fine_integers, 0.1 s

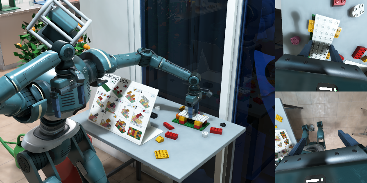R 279 -198 437, 0 0 -100, 1 -100 0, 110. L 378 630 63, 1 -1 -100, -5 -100 1, 56. Base. Camera 1107 -982 988, -52 75 -41, 83 55 -3
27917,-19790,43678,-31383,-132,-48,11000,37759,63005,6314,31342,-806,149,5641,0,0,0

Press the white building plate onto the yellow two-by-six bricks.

27919,-19792,43623,-31385,-133,-50,11000,37679,62975,6308,31324,-805,106,4660,4,-17,3
